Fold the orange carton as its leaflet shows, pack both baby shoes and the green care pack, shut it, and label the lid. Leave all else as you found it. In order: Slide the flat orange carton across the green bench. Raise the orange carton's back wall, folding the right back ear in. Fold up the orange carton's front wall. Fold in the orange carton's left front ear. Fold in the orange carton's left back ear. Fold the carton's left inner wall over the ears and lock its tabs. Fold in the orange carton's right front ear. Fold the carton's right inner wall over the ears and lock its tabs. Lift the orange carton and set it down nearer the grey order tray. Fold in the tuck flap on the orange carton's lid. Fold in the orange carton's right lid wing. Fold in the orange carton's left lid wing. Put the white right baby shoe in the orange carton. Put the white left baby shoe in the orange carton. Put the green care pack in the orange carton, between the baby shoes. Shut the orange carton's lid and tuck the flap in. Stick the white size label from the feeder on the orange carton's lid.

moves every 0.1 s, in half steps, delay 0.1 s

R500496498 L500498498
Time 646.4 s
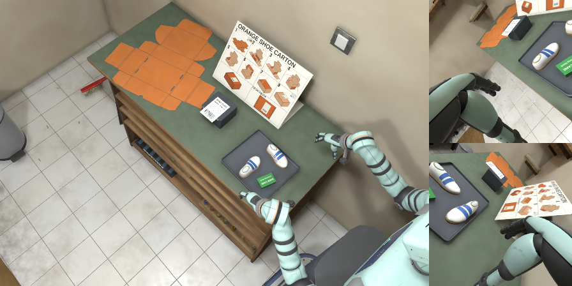C561 R628832429500600500436500576081t513490603i518589604m503590605e695825375 L551826366500600500564499423081t513510603i518411604m503410605e588826294

B500502498
B500506493
B500512487
B499518480
B499524473
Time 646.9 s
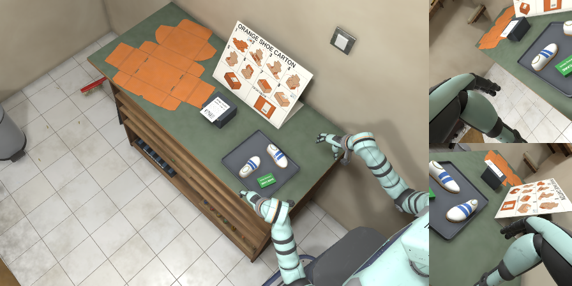C561 R629832427500600500439500579081t513490603i518589604m503590605e694825370 L550826367500600499561499421081t513510603i518411604m503410605e584826293

B500531466
B500536460
B500541454
B500546448
B500551443
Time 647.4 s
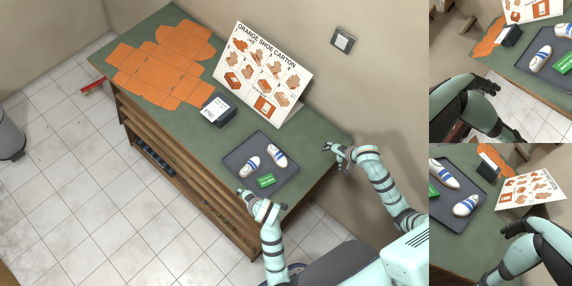C561 R633832415500600500452500588081t513490603i518589604m503590605e688825349 L546826368500600499548499412081t513510603i518411604m503410605e567826290

B500555439
B501559435
B501563430
B501565427
B502567425
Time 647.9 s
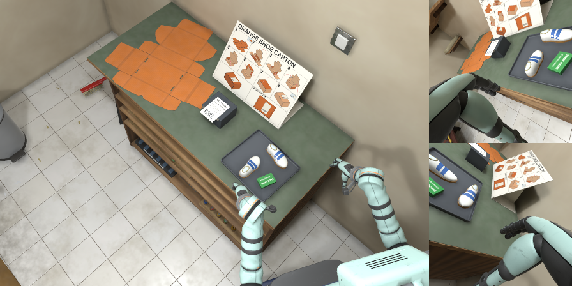C561 R636832397500600500473500596081t513490603i518589604m503590605e676825324 L540826371500600499527499404081t513510603i518411604m503410605e546826291

B502570422
L498498500 B502572420
B502572419
B502572419
B502572420
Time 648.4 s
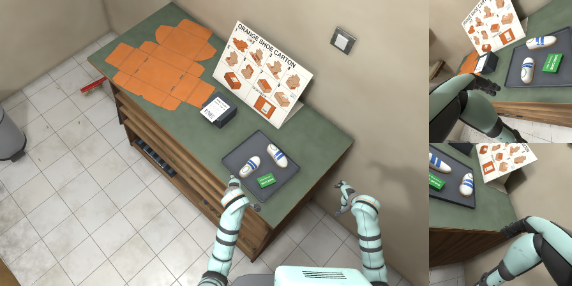C561 R633832374500600500503500600081t513490603i518589604m503590605e650825292 L534826378500600499497499400081t513510603i518411604m503410605e516826299

B502572420
B502571421
B502570423
B502567425
B502564428
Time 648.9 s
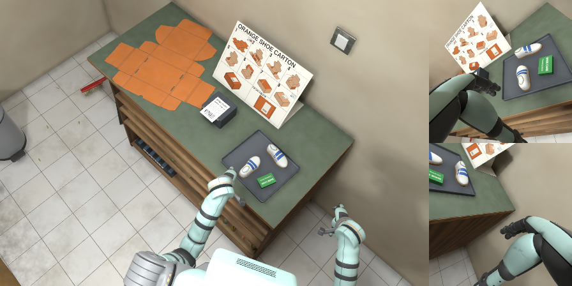C561 R622832351500600500535500593081t513490603i518589604m503590605e608825266 L530826387500600500464499407081t513510603i518411604m503410605e485826321

B501561432
B501558436
B501553441
B500548446
B500544451
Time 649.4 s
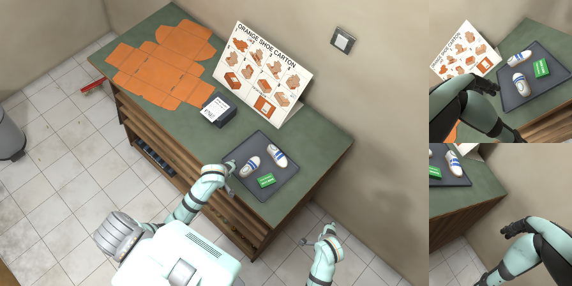C561 R611832339500600500555500584081t513490603i518589604m503590605e582825259 L529826394500600499445499417081t513510603i518411604m503410605e472826337

B500539456
B500534462
B500528469
B499522476
B499516482
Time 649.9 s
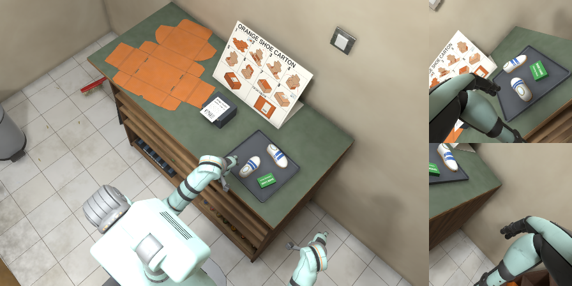C561 R602832332500600500567500574081t513490603i518589604m503590605e558825257 L529826399500600499433499426081t513510603i518411604m503410605e464826353

B500510489
B500504495
hold
hold
hold
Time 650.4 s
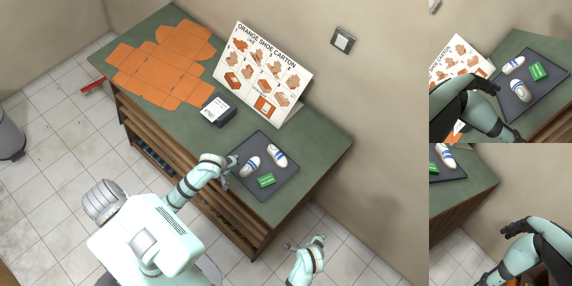C561 R602832330500600500569500573081t513490603i518589604m503590605e555825257 L530826399499600500431499428081t513510603i518411604m503410605e463826355

hold
hold
B500501500
B500505500
B501511500
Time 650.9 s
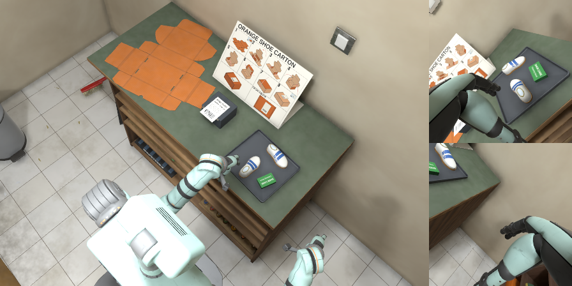C561 R601832330500600500569500573081t513490603i518589604m503590605e555825258 L530826400499600500431499428081t513510603i518411604m503410605e462826355

B501516500
B501521500
B502527500
B502532500
B502537500
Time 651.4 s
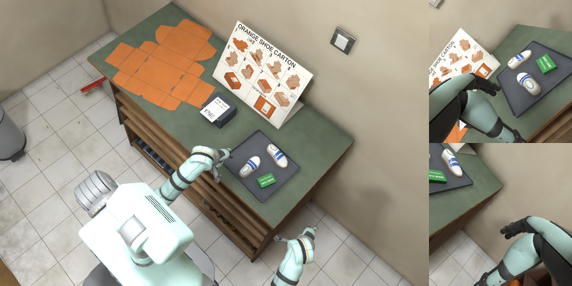C561 R592832340500600500569500573081t513490603i518589604m503590605e546825268 L521826409499600500431499427081t513510603i518411604m503410605e453826365

B503542500
B503546499
B503551499
B504555500
B504558500
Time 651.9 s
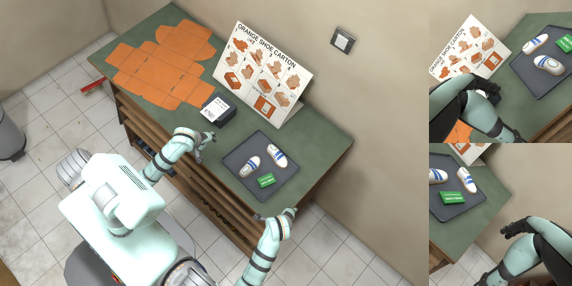C561 R577832356500600500569500572081t513490603i518589604m503590605e532825282 L505826426499600500431499428081t513510603i518411604m503410605e440826379

B504561500
B504564500
B504566500
B505569499
B505571499
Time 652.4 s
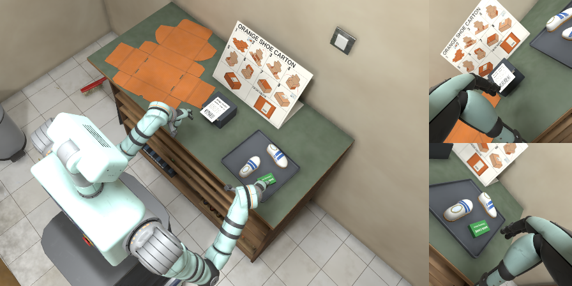C561 R553832382500600500569500572081t513490603i518589604m503590605e509825307 L481826452499600500431499428081t513510603i518411604m503410605e417826404

B505572500
B505573500
B504573500
B504573500
B505573500
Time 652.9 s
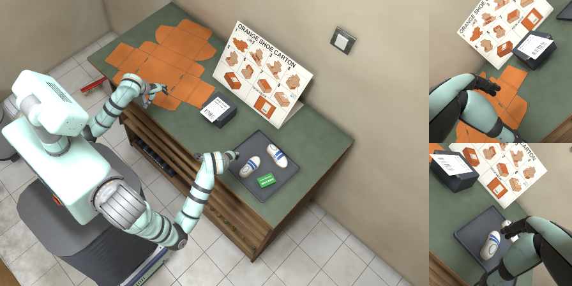C561 R523832415500600500569500572081t513490603i518589604m503590605e476825342 L452826484499600500431499428081t513510603i518411604m503410605e384826440

B505572499
B505570499
B504569500
B504567500
B504565500
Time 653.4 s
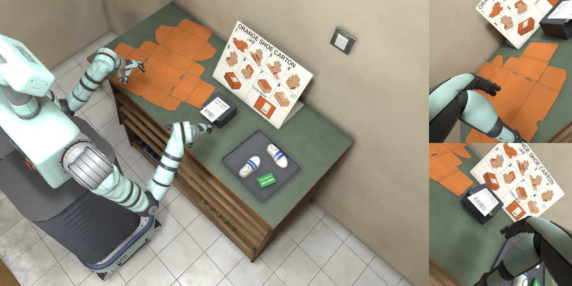C561 R497832443500600500569500572081t513490603i518589604m503590605e450825370 L425826513499600500431499428081t513510603i518411604m503410605e358826468

B504562500
B504559499
B504555499
B503551500
B503547500
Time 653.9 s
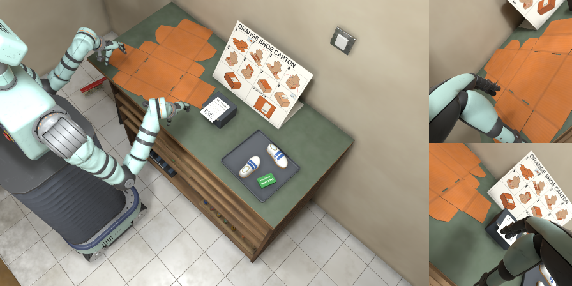C561 R475832466500600500569500572081t513490603i518589604m503590605e429825394 L404826536500600499431499428081t513510603i518411604m503410605e337826491

B503543500
B503538500
B502533500
B502528500
B501522500
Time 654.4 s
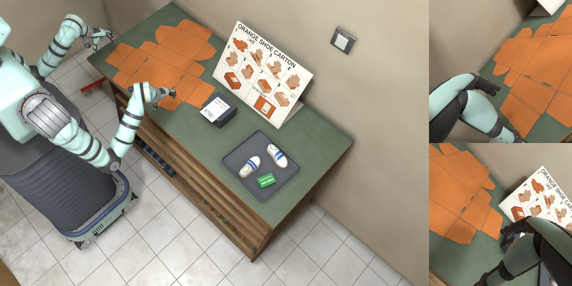C561 R461832481500600500569500572081t513490603i518589604m503590605e415825409 L390826551500600499431499428081t513510603i518411604m503410605e323826506

B501517500
B501512500
B500506500
hold
hold
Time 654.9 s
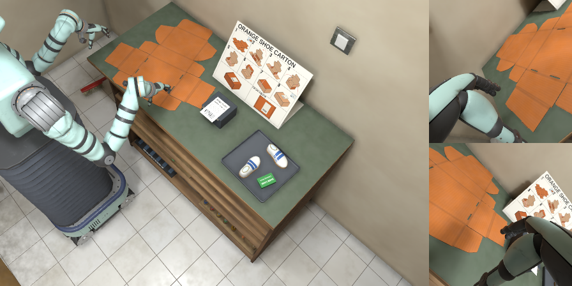C561 R458832485500600500569500572081t513490603i518589604m503590605e411825413 L387826555500600499431499428081t513510603i518411604m503410605e319826510

hold
hold
hold
hold
R498502500 L498502500e493504512
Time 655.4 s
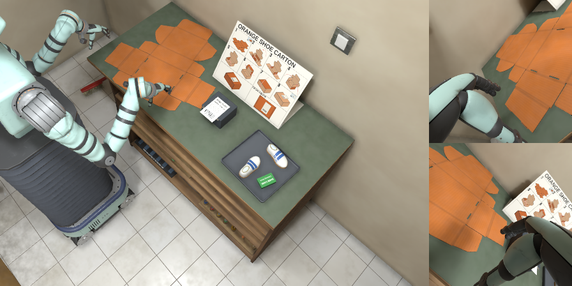C561 R458832485500600500569500572081t513490603i518589604m503590605e411825412 L387826555499600500431499428081t513510603i518411604m503410605e320826510

R498514498e504514496 L498514498e484516535
R498530500e508530497 L498530500e476534550
R498544500e508542495 L498544502e474542556
R498552500e507544492 L498552502498500500500e472542558
R498546500e506542494 L498548500e476538550
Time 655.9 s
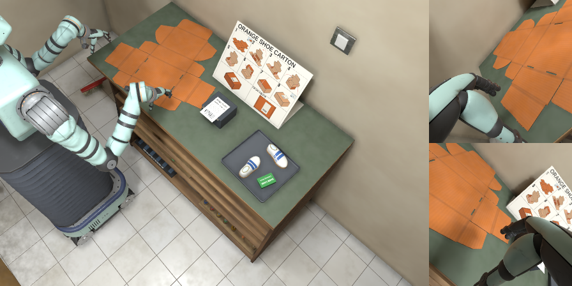C561 R458842485500600500569500572081t513490603i518589604m503590605e413833410 L387837555499600500431499428081t513510603i518411604m503410605e313835523

R498536500500500500500e510540499 L498538500e487536541
R498536498e510540497 L496536498e487534541
R496536498e510540497 L498534498e489532543
R496534500e512540497 L498534500e494534534
R498526500e518536497 L498528500e505540516
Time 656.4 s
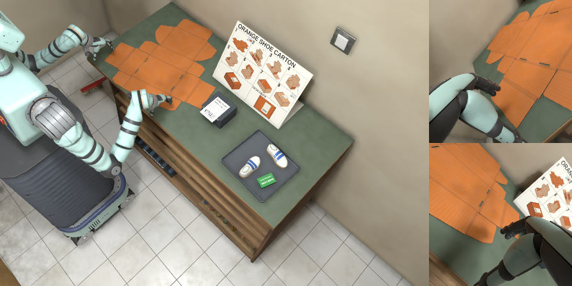C561 R458854485500600500569501572081t513490603i518589604m503590605e415844409 L387848554499600499431499428081t513510603i518411604m503410605e309844534

R500514498e522528498 L498514500e514538503
R500500498e516512497
L498494498
R496496500
hold
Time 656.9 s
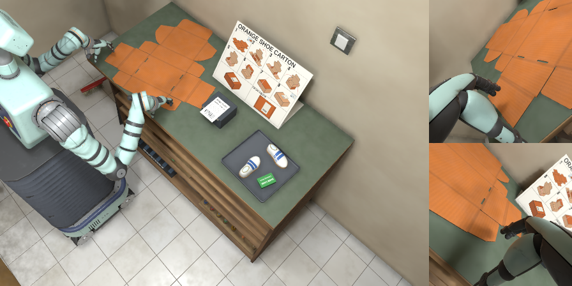C561 R458855485500600500569500572081t513490603i518589604m503590605e418848409 L387849554499600499431499428081t513510603i518411604m503410605e312849534

hold
R532498532498492500500 L516506525500496500500
R564498567498482502500 L537510549498494502500
R577498580498478502500 L544512559496494504500
R577496580496478502500 L542512559496492504500
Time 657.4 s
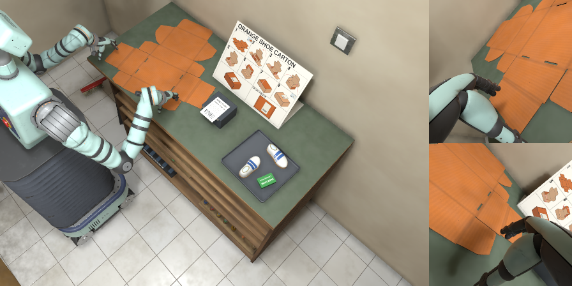C561 R469856496498600498561503579081t513490603i518589604m503590605e428843418 L394852563497600497433496426081t513510603i518411604m503410605e316846539

R573494577496480502500 L540510555496492502500
R573494575498480500500 L538508553498492502500
R573494577500478500500 L537510551498494502500e528466536
R575494577498478500500 L533514546498494500500
R567500573498482500500 L525520540
